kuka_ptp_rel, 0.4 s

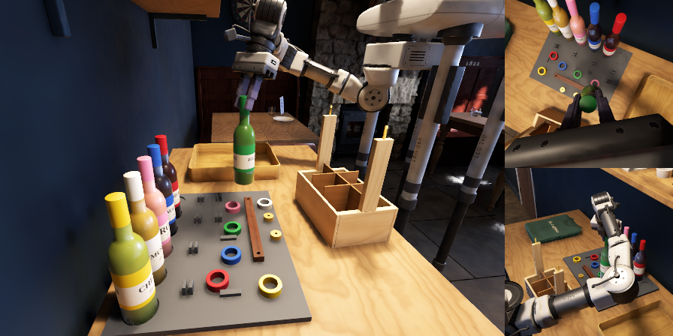R joints 31 109 -73 98 98 -87 38, 750 224 318, 31 20 -93, 56 -83 1, 25. Torso joints 684. Base. Camera 847 864 427, -17 -90 -40, -98 18 2

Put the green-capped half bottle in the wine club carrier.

PTP_REL {A1 -4.16, A2 2.39, A3 6.05, A4 8.15, A5 1.36, A6 -6.68, A7 18.23}
GRIP(0.0)
SET_torso({t1 1.5})
